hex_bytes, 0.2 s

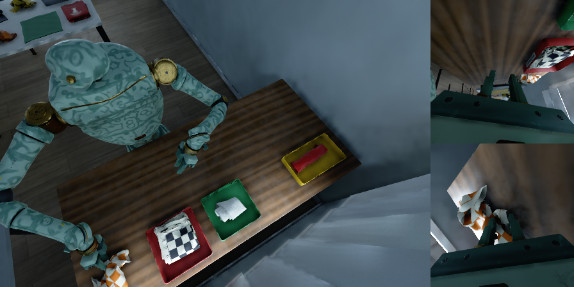R -479 966 -115, 15 85 -50, -24 53 82, 28. L -172 854 271, -50 76 -42, 37 -24 -90, 30. Base. Camera 1005, 0 91 42, 100 0 0

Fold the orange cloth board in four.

7FD7F987B800800800BE4800800800800800800BAD800800800
